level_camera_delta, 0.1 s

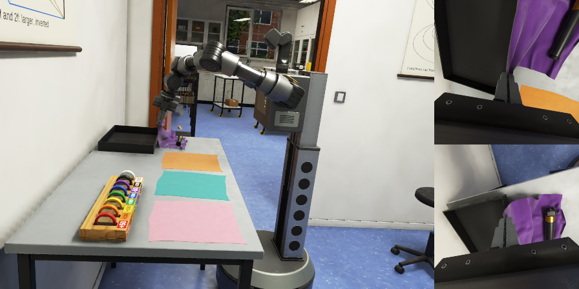R -262 335 1893, -25 97 -2, 97 25 5, 2. L -253 335 1671, -25 97 -1, 97 25 4, 2. Base. Camera 464, 2 25 97, 100 -9 0

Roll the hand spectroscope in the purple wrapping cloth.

R479514499499500506501 L480514499499500506501 B500500500
